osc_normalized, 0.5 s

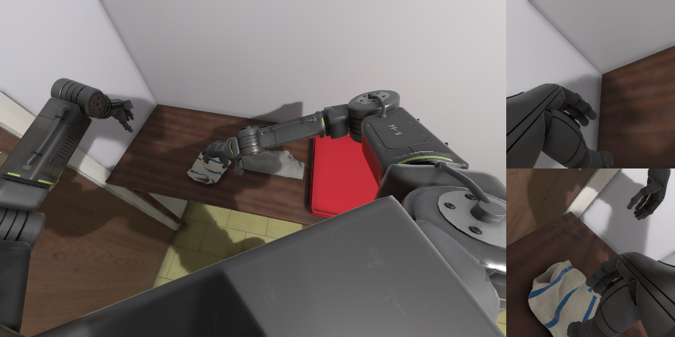R 492 -18 63, 12 16 -98, 57 79 20, 48, tips 13 9 104, 18 70 105, 3 70 105, -10 70 102, -23 72 92. L 670 209 173, 0 0 -100, -100 0 0, 43, tips 13 -11 105, 18 -67 105, 3 -67 105, -10 -67 102, -23 -69 92. Base. Camera 118 -22 630, 47 -17 -87, -34 -94 0

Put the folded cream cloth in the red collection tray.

[-0.015, -0.043, -0.221, 0.014, 0.000, -0.215, -0.21, 0.000, 0.000, 0.000, 0.000, 0.000, 0.000, 0.000, 0.000, 0.000, 0.000, 0.000, 0.000, 0.000, 0.000, 0.000, 0.000, 0.000, 0.000, 0.000, 0.000, 0.000, -0.06, 0.000, 0.000, 0.000, 0.000, 0.000, 0.000, 0.000, 0.000, 0.000, 0.000, 0.000, 0.000, 0.000, 0.000, 0.000, 0.000, 0.000, 0.000]
